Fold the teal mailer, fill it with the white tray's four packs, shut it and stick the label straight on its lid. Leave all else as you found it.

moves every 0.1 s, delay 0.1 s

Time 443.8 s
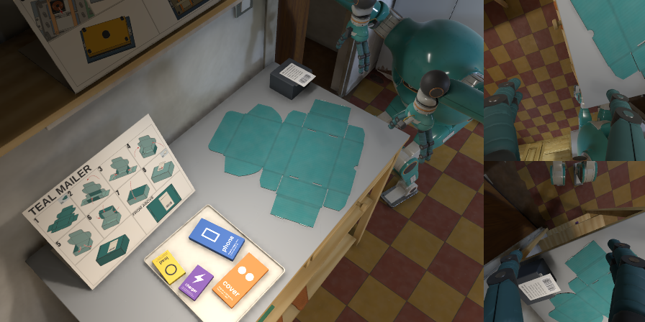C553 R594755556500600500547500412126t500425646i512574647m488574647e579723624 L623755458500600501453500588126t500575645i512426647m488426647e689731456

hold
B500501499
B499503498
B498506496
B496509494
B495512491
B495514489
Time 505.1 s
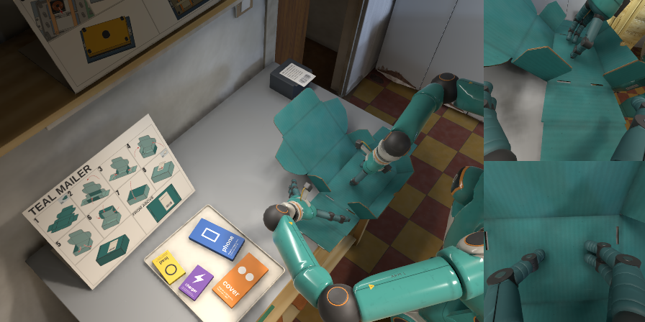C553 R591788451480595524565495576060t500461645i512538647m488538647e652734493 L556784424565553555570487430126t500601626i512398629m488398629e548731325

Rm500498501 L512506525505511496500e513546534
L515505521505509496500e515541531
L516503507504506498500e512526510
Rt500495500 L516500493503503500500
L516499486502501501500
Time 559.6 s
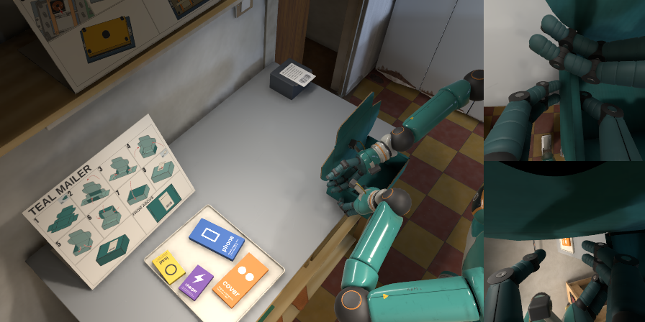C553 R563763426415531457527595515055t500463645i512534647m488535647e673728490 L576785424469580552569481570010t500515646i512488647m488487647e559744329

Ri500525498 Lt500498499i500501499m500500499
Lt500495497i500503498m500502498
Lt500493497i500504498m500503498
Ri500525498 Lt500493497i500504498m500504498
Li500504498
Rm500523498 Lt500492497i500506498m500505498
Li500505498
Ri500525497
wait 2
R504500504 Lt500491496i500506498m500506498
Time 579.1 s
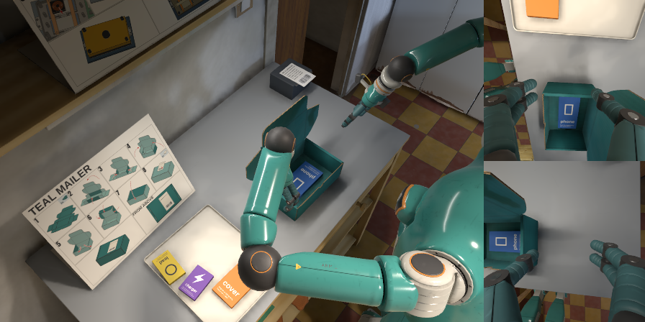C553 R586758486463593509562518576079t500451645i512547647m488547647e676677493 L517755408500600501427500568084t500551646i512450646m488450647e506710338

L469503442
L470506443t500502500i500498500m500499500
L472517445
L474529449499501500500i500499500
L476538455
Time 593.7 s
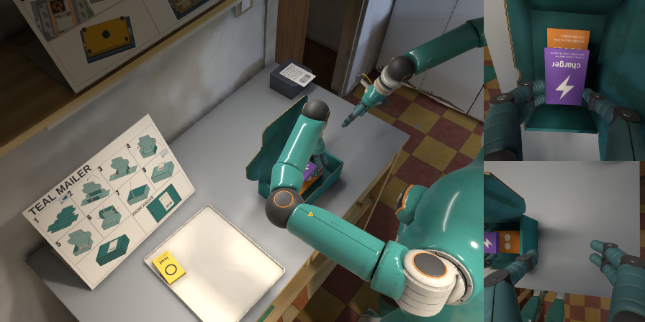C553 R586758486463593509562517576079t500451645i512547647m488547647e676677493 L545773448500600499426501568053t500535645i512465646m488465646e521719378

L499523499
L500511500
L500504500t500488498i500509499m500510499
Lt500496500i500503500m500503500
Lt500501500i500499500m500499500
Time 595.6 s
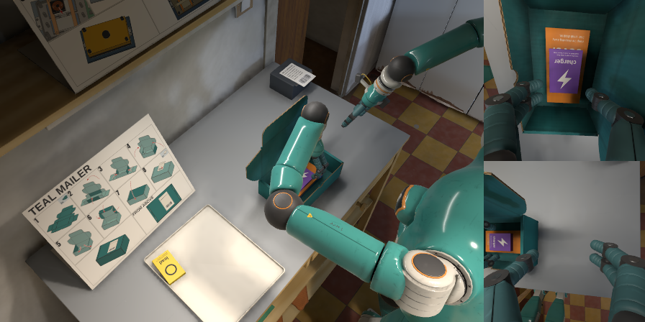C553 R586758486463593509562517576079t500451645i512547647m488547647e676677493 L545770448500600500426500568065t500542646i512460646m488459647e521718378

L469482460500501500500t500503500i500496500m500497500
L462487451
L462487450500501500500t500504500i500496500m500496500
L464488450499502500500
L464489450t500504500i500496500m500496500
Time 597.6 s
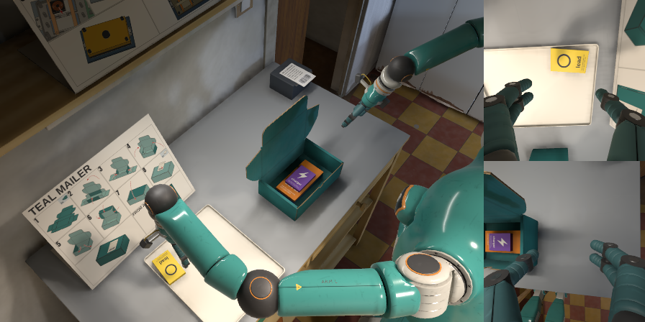C553 R586758486463593509562517576079t500451645i512547647m488547647e676677493 L450767375501600500435501576099t500558646i512443647m488443647e505714327

L492510497
hold
hold
hold
hold
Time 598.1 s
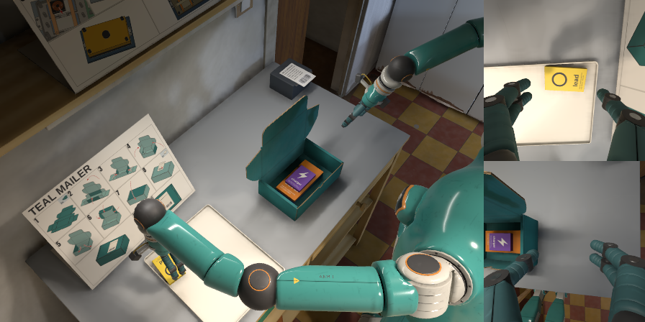C553 R586758486463593509562517576079t500451645i512547647m488547647e676677493 L444773372500600500435500576102t500560646i512441647m488441647e505716330

L500500501
L500500502
hold
hold
hold
L499513500
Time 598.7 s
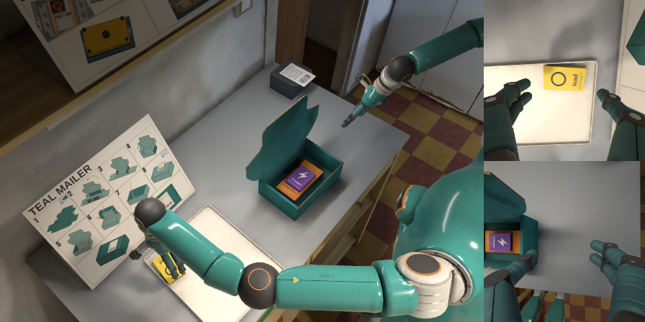C553 R586758486463593509562517576079t500451645i512547647m488547647e676677493 L444774373500600500435500576102t500560646i512441647m488441647e505716331

L498526501t500499500i500501500m500501500
L498527501
L499520501500501500500
L500517500
L500515500
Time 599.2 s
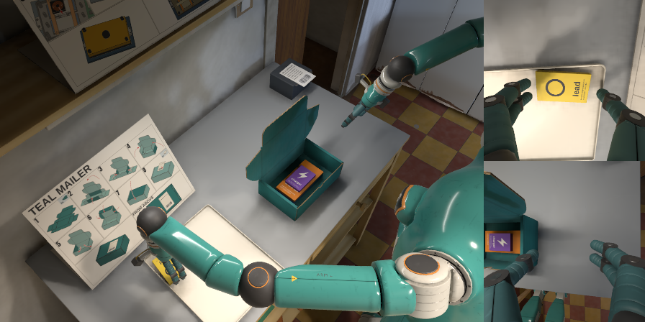C553 R586758486463593509562517576079t500451645i512547647m488547647e676677493 L443785373500600500436500577101t500559646i512442647m488442647e506721333

L500509500
hold
hold
L500500500
L500499500t500497500i500504500m500504500
Lt500489500i500512500m500512500
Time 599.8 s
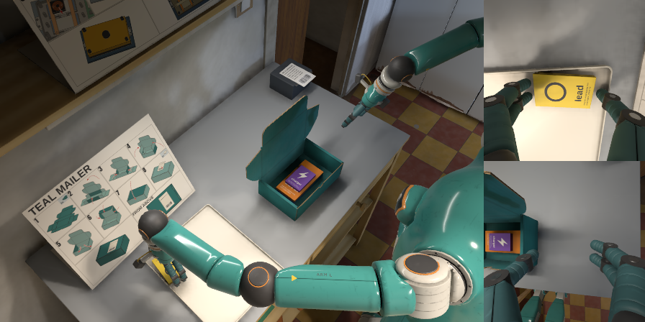C553 R586758486463593509562517576079t500451645i512547647m488547647e676677493 L443788373500600500436501577100t500559646i512442647m488442647e506723334

L499499500i500512500
Lt500491500i500505500m500505500
Lt500502500m500501500
Lt500496500i500506500m500506500
Lt500489500i500512500m500511500
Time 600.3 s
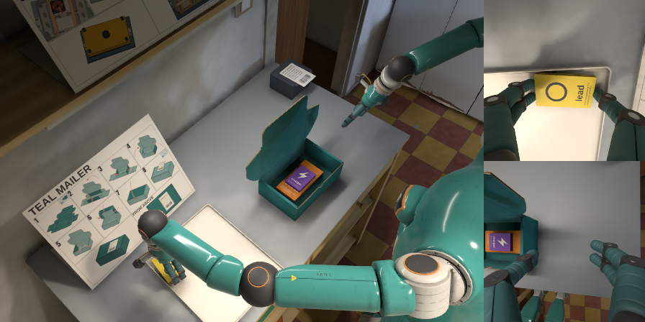C553 R586758486463593509562517576079t500451645i512547647m488547647e676677493 L443788373500600500436500577088t500554646i512449646m488449647e506723334

Lt500485500i500512500m500512500
L500498500t500482500i500514500m500514500
L500491500i500514500m500514500
L500484500t500482499
L500480500
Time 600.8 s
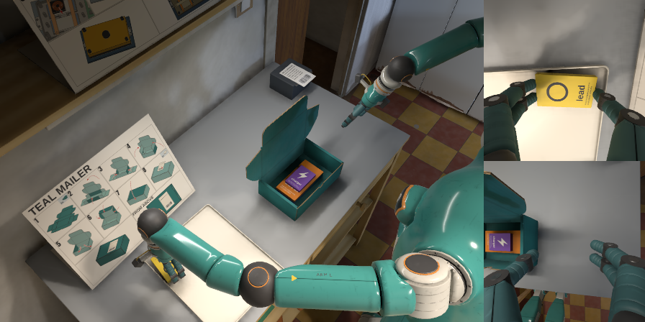C553 R586758486463593509562517576079t500451645i512547647m488547647e676677493 L443785373500600500436500577084t500553646i512452647m488452647e506722334

L501481500
L500489500
L500497500
hold
hold
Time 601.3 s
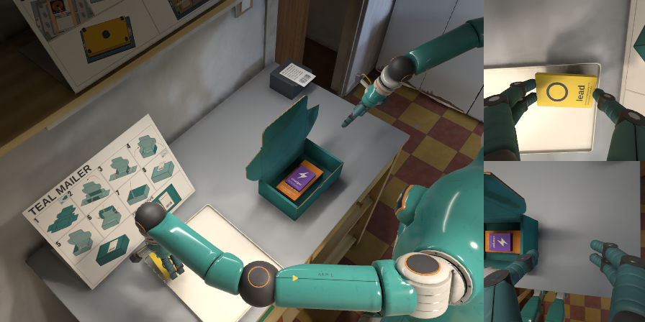C553 R586758486463593509562517576079t500451645i512547647m488547647e676677493 L443779373500600500436500577084t500552646i512451647m488451647e506719333

hold
hold
hold
L500499500
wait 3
L507481503
L517462508500499500500
L529454514
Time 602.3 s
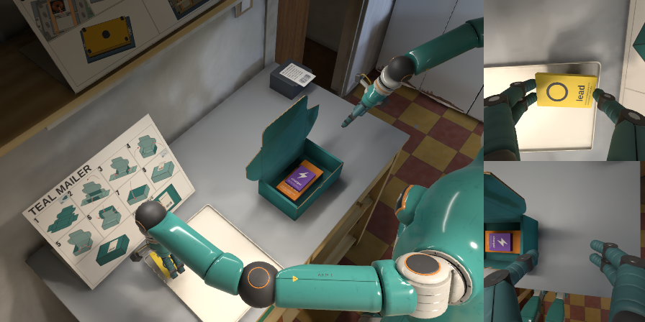C553 R586759486463593509562517576079t500451645i512547647m488547647e676677493 L444776373500600500436500577084t500552646i512451647m488451647e505717331

L539458517500498500500
L549466518
L557477517501498499500
L562488514500497498500e503492481
L564496513500497498500
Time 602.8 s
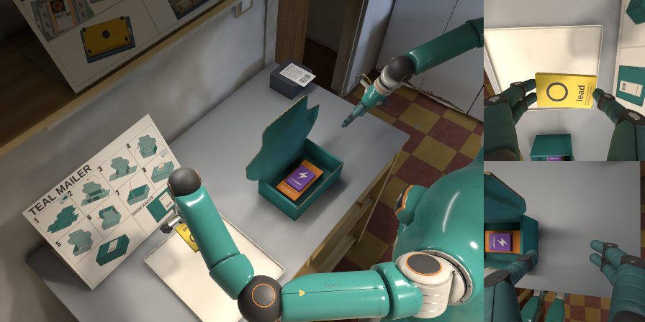C553 R586758486463593509562517576079t500451645i512547647m488547647e676677493 L467755382499600500433499575084t500552646i512451647m488451647e506709320

L565499513500497499500
L565500515
L560499524501498498500
L555499536501497498500
L546500547500497499500
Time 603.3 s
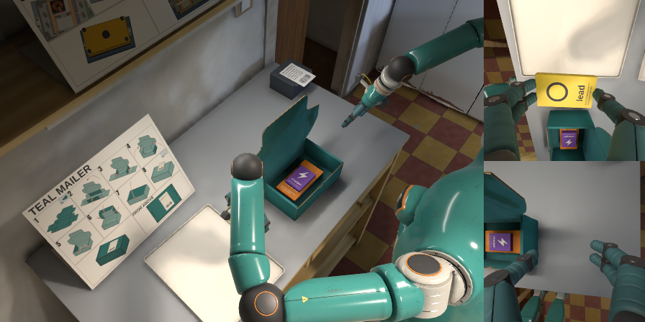C553 R586758486463593509562517576079t500451645i512547647m488547647e676677493 L502754391499600500430499571084t500552646i512451647m488451647e506708318

L539502553
L536506555500499499500
L536511554500499499500
L537514552
L538517551501499500500
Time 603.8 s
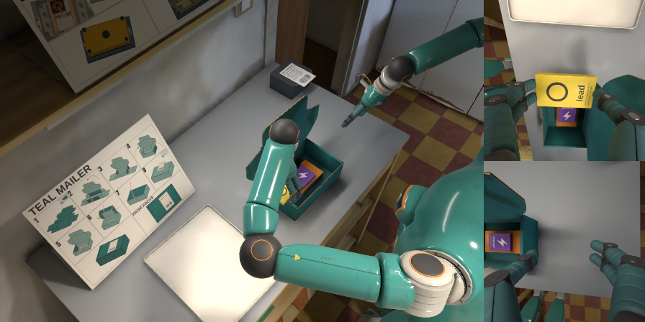C553 R586758486463593509562517576079t500451645i512547647m488547647e676677493 L524756419500600499427500569084t500552646i512451647m488451647e507712348

L537519550
L534522545
L522530529
L508537511
L501533501
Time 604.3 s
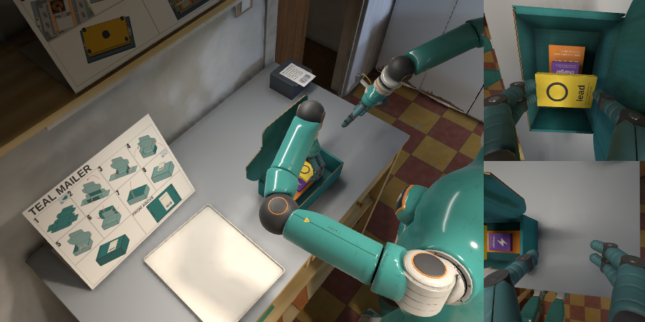C553 R586758486463593509562517576079t500451645i512547647m488547647e676677493 L541769444500600500427500568084t500552646i512451647m488451647e518718374

L499522499
L500510500
L500503500t500487500i500510500m500510500
Lt500496500i500504500m500503500
Lt500501500i500499500m500499500
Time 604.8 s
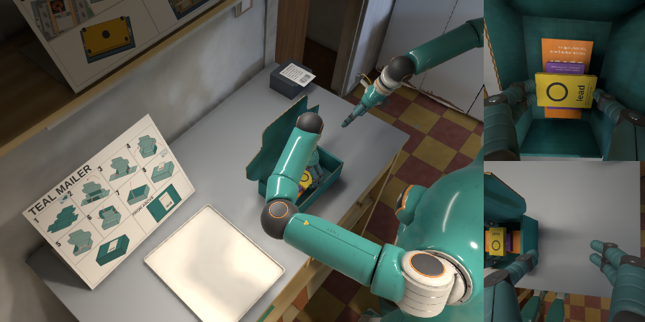C553 R586758486463593509562517576079t500451645i512547647m488547647e676677493 L542779444500600500427500568084t500552646i512451647m488451647e519723373

Lt500502500i500498500m500498500
Lt500503500i500497500m500497500
Lt500503500i500496500m500496500
Lt500505500i500494500m500494500
Lt500503500
Lt500501500
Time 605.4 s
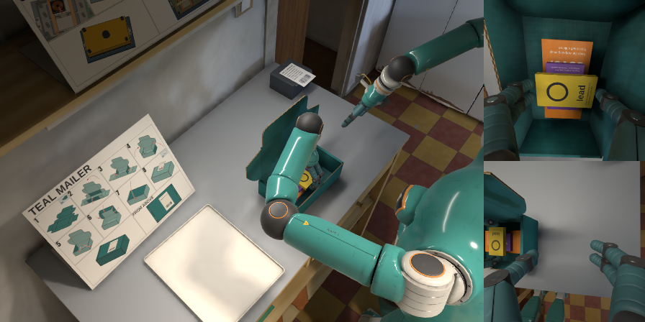C553 R586758486463593509562517576079t500451645i512547647m488547647e676677493 L541779444500600500427500568094t500558645i512446647m488446647e519723373

hold
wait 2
R492488496490508508500 L500486500
R483477491480516516500 L500472500
R481472490477518519500 L500465500
R481473490476519519500 L499468497500502500500t500499500
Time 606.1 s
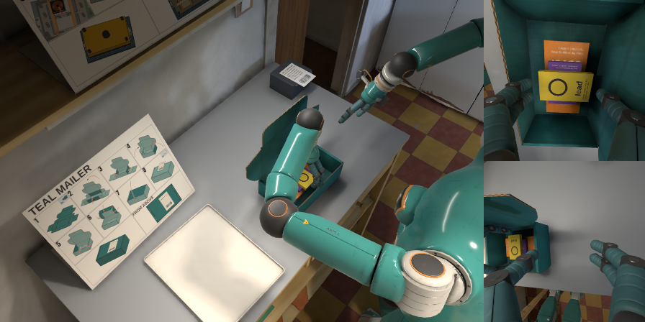C553 R582753484453588501568535564079t500451645i512547647m488547647e680679492 L541773444500600500427500568098t500558645i512444647m488443647e518720373

R480474489476519519500 L492476484500515503500
R480475489477518519500e510501497 L485484471501528506500t500499500i500501500m500501500
R483477489479516517500e507499497 L483489468502531506500t500499500
R485479490482514515500e505501499 L484491471501528505500
R486482491484513513500e502506502 L486492475501525505500t500499500i500501500
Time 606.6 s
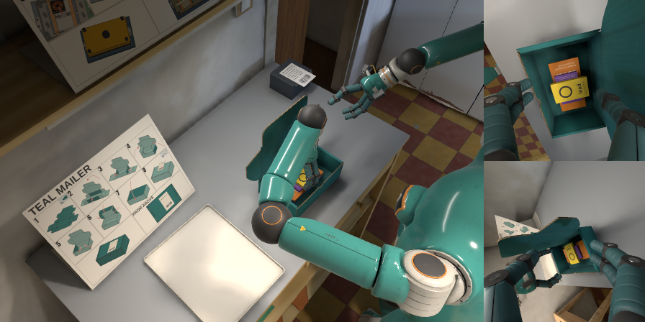C553 R571739478424564489563577515079t500451645i512547647m488547647e687680491 L536761434494600504453494588097t500557645i512444647m488444647e513713364

R487485492485511511500e501509504 L489493479501522504500t500495500i500504500m500504500
R488488491486510510500e498511505 L490494481501520503500t500499500i500501500m500501500
R488488491488509510500e498516507 L489493482501519503500
R484488486489509509500e490521511 L488491481502521503500t500501500
R473490475490508507500 L484487478504528504500
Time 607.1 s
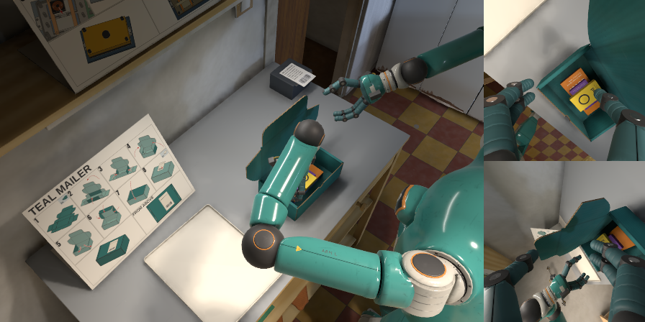C553 R563730473411544492545588482079t500451645i512547647m488547647e686686493 L530757422489599510495490599092t500555645i512446647m488446647e508710349

R463490466492506506500e451518515 L480482476507533504500i500501500m500501500
R458494462495503504500e440514511 L478481476508535503500
R458499473e443509505 L478479479509536503500t500499500
R458502503500501501500e459506501 L478477483510536503500
R465505522 L479478488510535502500t500498500i500501500m500501500
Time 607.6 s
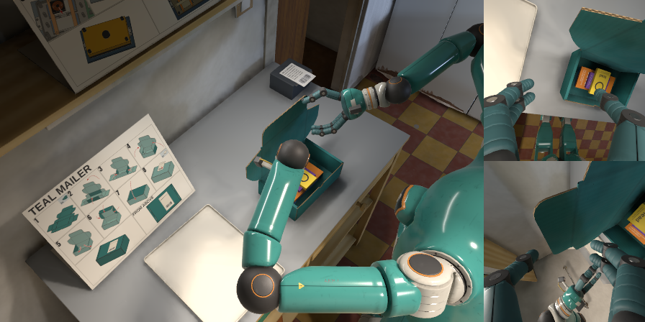C553 R544726457406535495535588468079t500451645i512547647m488547647e661694499 L519747410494596529553479582092t500555645i512446647m488446647e506707323

R481502517 L479476497511535501500t500495500i500504500m500504500
L480476510511534500500t500499500i500501500m500501500
L482476528511531499500t500496500i500504500m500504500
L485477542511528499500t500501500i500501500m500501500
L486478549511525498500t500497500i500504500m500504500
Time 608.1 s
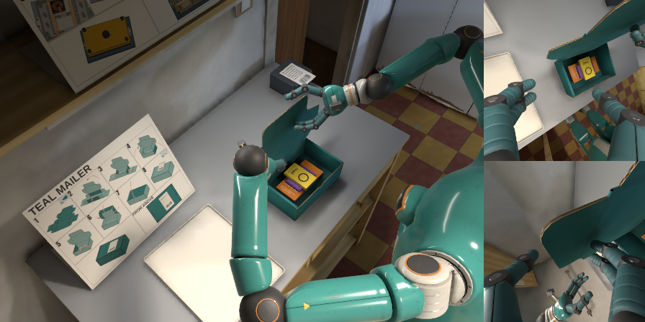C553 R534727463406535496534588468079t500451645i512547647m488547647e655696499 L509734413518588545590467528087t500552645i512448647m488448647e507708318

L489482542509520498500t500501500i500499500m500499500
L495491522505510500500i500499500m500499500
hold
L500500499500500501500
hold
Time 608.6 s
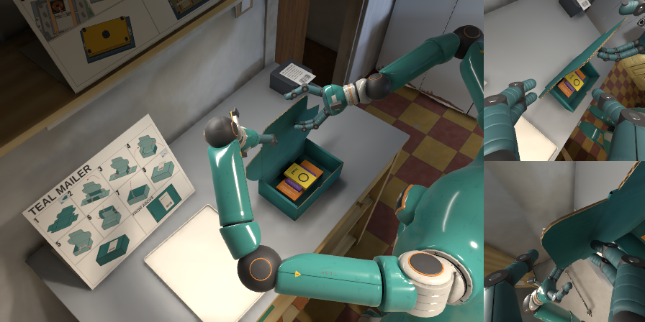C553 R534727463406535496534588468079t500451645i512547647m488547647e655696499 L505726430534581548593463497086t500552645i512449647m488449647e506710337

hold
hold
R500512500501500501500
R501523500503500502500e500530505
R503520498506499506500e503541505
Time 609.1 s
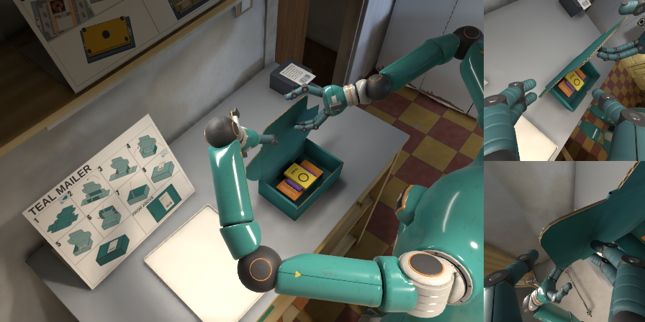C553 R534729463406534496534589468079t500451645i512547647m488547647e655698500 L505726430533581548593464497086t500552645i512449647m488449647e506709337

R504511496509499510500e506554503
R504507493510500511500e506571498 L500499500
R504506494509500510500e507585490
R504506497509500510500t500504501e507591479
R503507498510501511500t500505501e505599463
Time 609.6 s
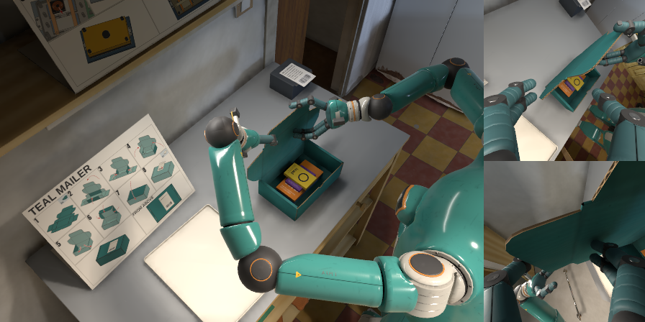C553 R536735460402520498520596483083t500447645i512548646m488547647e657730499 L505726430533581548593464497086t500552645i512449647m488449647e506710337

R504509498511501512500t500506501e504601446
R507513497510501511500t500507501e508584442
R509519495509502509500t500508501i500501501e512562446
R510525493507502507500t500510500i500502500e516547450
R510530493505501506500t500515500e519537454
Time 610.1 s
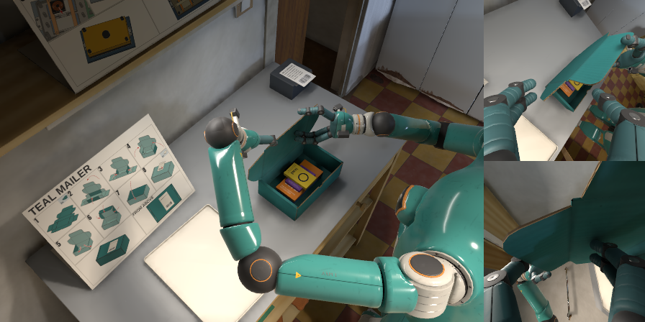C553 R540737457400500501500600500088t500443645i512547647m488547647e661774475 L505726429533581548593464497086t500552645i512449647m488449647e506710337

R508532495t500516500e519528462
R506530497t500513500e515518471
R502527499496500497500e508511479
R498527502493500492500e501508485
R497519502494500493500
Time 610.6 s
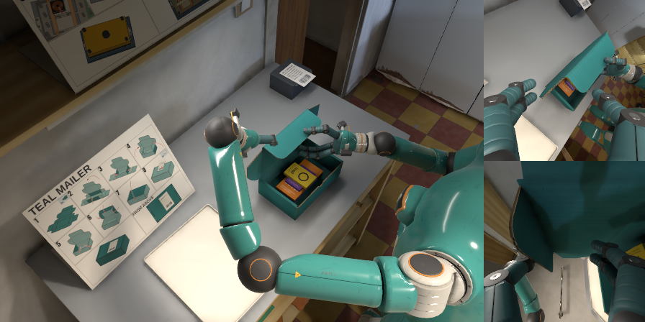C553 R544752455400497502497600503078t500453645i512548646m488547647e669787457 L505726429533581548593464497086t500552645i512449647m488449647e506710337

R498509501t500506500
R499503500t500505500
hold
Rt500504500
Rt500503500
R500502500
R515498495500497499500t500502500e512501497
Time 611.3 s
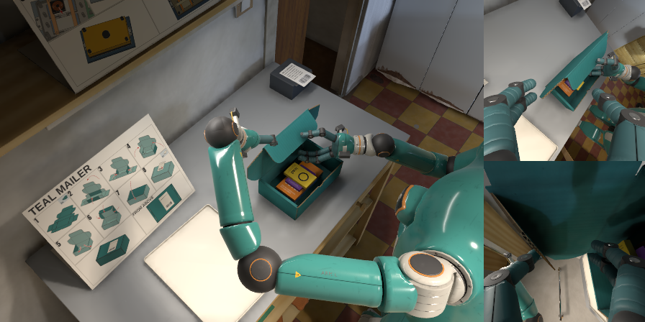C553 R543756455400503502502600498077t500454645i512548646m488547647e669788455 L505726429533581548593464497086t500552645i512449647m488449647e506710337

R535492490502495497500m500501500e527500494
R545487498509490494500t500501500e538484520
R545483511516483492500t500500501i500501500e542461551
R539482518519479490500t500497500m500501500e536448559
R534480520521479489500t500496500e530438556
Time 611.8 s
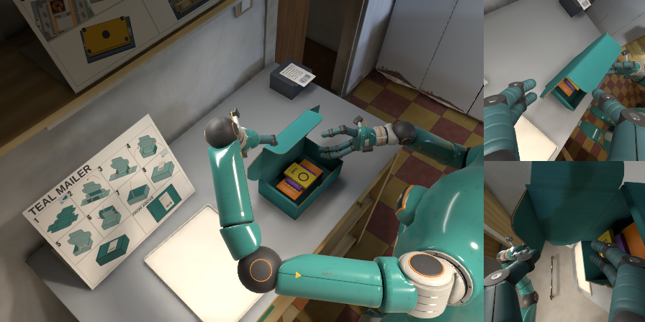C553 R561752455401512488510599512077t500454646i512548646m488548647e684781464 L505726429533581548593464497086t500552645i512449647m488449647e506710337

R524478521522478490500m500501500e516434552
R513476521521478490500t500497500i500501500m500501500e497441544
R504474522521479489500e479450538
R498473523522478489500m500501500
R494473523522478489500
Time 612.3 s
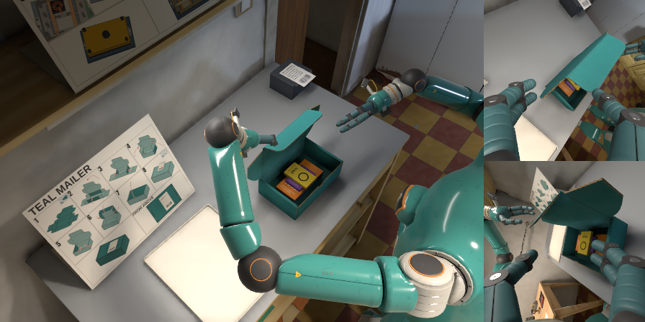C553 R573741466418541461515582555083t500450646i512549646m488549647e688750489 L505726430533581548593464497086t500552645i512449647m488449647e506710337

R492473522522479489500t500499500i500501500m500502500
R484478522521480490500m500501500
R471481523520481490500t500499500i500501500m500502500
R460487521517484491500i500501500m500501500
R454491519514487493500
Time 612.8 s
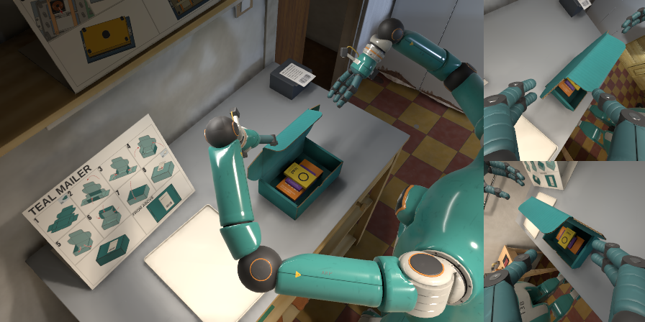C553 R565729479446572456499552586085t500449646i512550647m488550647e659727500 L505726430533581548593464497086t500552645i512449647m488449647e506710337

R466496512509492496500
R486499504
R498501501502500500500
hold
hold
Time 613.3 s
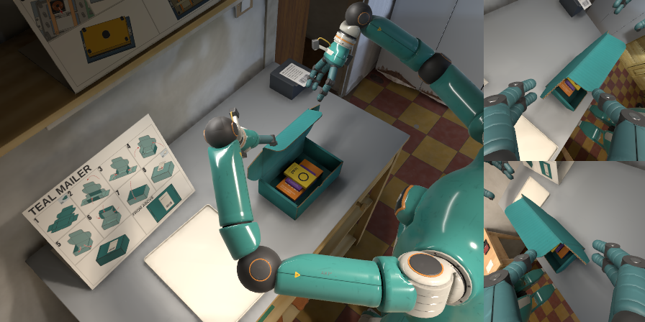C553 R552727484458581460490540591085t500448646i512551647m488551647e640718498 L505726430533581548593464497086t500552645i512449647m488449647e506710337

R497506495501501502500 L505505504501500500500
R495513488503501503500t500499500i500501500 L512512509502500501500
R495519486504501504500 L515516511502499502500
R494520487503501504500t500498500i500502500m500502500 L514517510502498502500t500501500i500498500m500499500e500506497
R496522493501503502500 L509520507501497500500
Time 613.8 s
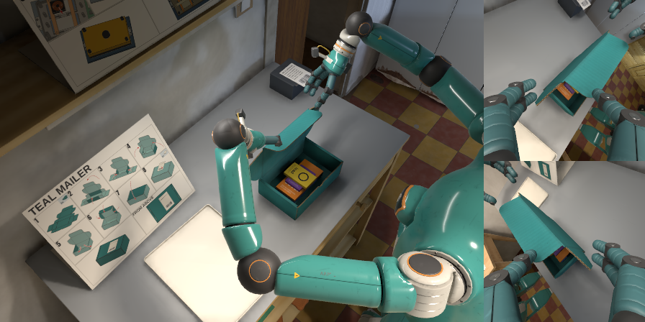C553 R550732480454581464489535593086t500448646i512551647m488551647e642722498 L509730433532581550594465497086t500552645i512449647m488449647e506712337

R497524499498504500500t500500499i500501500m500501500 L501524503500496498500i500499500
R498524504497506498500t500501500i500499500m500499500 L497525502498494497500
R498520505497509496500t500504500i500498500m500499500 L496520502496492497500t500498500i500502500m500501500
R499513504498510493500t500505501 L497513501494490497500t500496500m500502500
R499507502499511491500t500510500i500495500m500496500 L498507500492489497500t500493500i500505500m500505500
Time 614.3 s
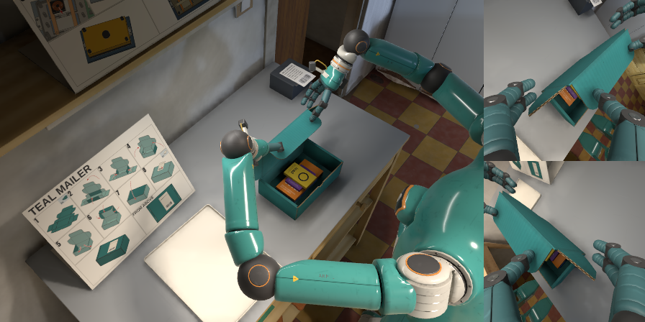C553 R549743479451581466499538593089t500445645i512551647m488552647e645728498 L510742435529581551593463507087t500553645i512448647m488448647e506717336

R501503500498513492500t500509500i500496500 L500502499492487497500
R504503498496515492500t500507500m500497500 L502501496492485495500t500495500i500504500m500504500
R506502496495517493500 L504500494494484494500t500495500i500504500m500505500
R506501495494517494500e503503500 L506500494495483493500t500494500i500505500m500505500
R506502495492517494500t500506500i500497500m500497500 L507501495495483492500t500493500i500505500m500506500
